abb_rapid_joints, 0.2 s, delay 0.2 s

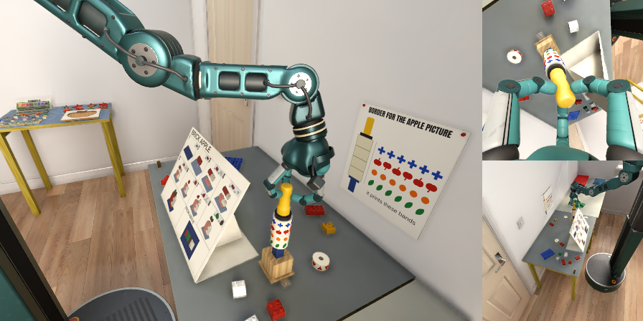R joints 45 46 44 -11 -68 -151, 457 -377 987, -9 26 -96, -31 91 28, 25, tips 0 -19 136, 19 11 137, -19 11 137. Torso joints 844. Base. Camera 102 -653 1304, 56 69 -47, 78 -62 2
MoveAbsJ [44.7,45.7,43.8,-11.3,-68.3,-151.5], vmax, fine, tool0;
g_MoveTo 24.8;
Set_thumb [0.0,-18.8,136.5];
Set_index [18.9,10.9,136.7];
Set_middle [-18.5,10.7,136.9];
Set_torso [843.7];
Set_base [0.0,0.0,0.0];

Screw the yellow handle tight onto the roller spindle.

MoveAbsJ [44.4,46.7,41.8,-23.1,-81.9,-105.0], vmax, fine, tool0;
g_MoveTo 7.4;
Set_thumb [0.0,-8.2,128.5];
Set_index [1.4,0.7,124.2];
Set_middle [-1.3,0.6,124.4];
Set_base [0.2,0.0,0.0];
